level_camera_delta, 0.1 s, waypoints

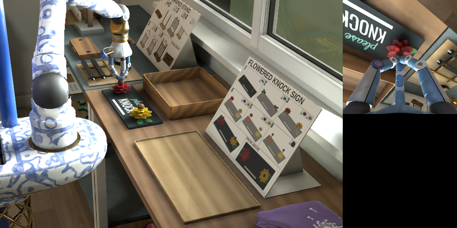R -183 851 1980, -1 100 0, -35 -1 94, 0, tips 0 -7 147, 5 4 147, -8 4 147. Base. Camera 930, 1 46 89, 100 -2 0

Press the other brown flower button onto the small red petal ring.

R502494500499501499513t500493499i508504500m496503499 B500500500
